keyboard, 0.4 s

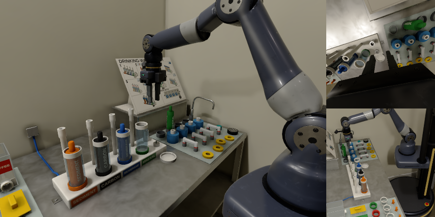R -39 196 747, 0 100 -1, 67 0 74, 34. Base. Camera 418, 0 31 95, 100 -1 0

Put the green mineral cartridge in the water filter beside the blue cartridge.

> d51 f23 w88
